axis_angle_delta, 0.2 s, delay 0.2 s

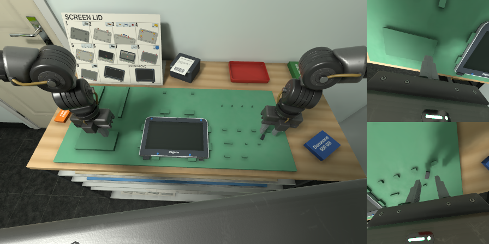R 393 -366 66, 0 0 -100, -28 -96 0, 36. L 450 235 84, 0 0 -100, -16 -99 0, 0. Base. Head -7 58. Camera 119 -9 631, 53 -7 -85, -13 -99 0

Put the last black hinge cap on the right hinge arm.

right position: -0.2 -0.2 0.0; rotation: 0.00 0.00 1.00 36.0
left position: 0.0 0.0 0.0; gripper: 0.0
base: 0.0 0.0 0.0
head: 0.2 0.0
